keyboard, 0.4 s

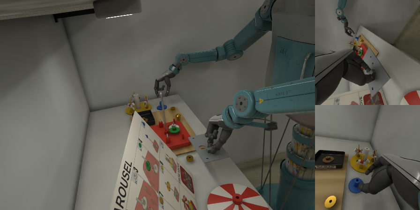R -34 466 1086, -14 88 -45, -95 0 30, 19, tips 15 23 124, 15 70 125, 7 43 74. L 118 436 548, -37 93 -8, 21 0 -98, 3, tips 15 -34 124, 16 -59 125, 6 -45 62. Base. Camera 1338, -6 44 90, 99 13 0

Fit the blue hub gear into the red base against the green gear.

R> a3 f13 s7 x1 L> x3
